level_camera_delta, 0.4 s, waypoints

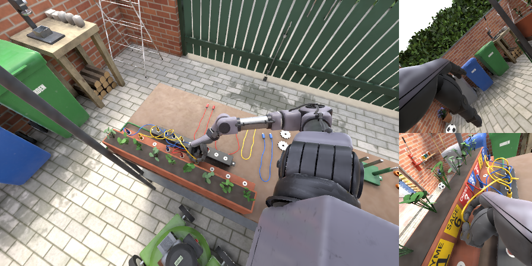R -15 693 242, -10 58 -81, -93 24 29, 0, tips 15 38 108, 21 53 109, 5 45 64, -12 42 57, -28 40 51. L -375 644 -237, -50 83 24, 66 54 -52, 96, tips 15 12 123, 26 -105 124, 5 -106 125, -16 -106 122, -40 -102 103. Base. Head -63 60. Camera 783, 0 87 50, 100 0 0

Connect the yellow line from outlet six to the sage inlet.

R502512499500500500500t502510496i499490494m500499500r500501499l500500500 L500500499 E500500
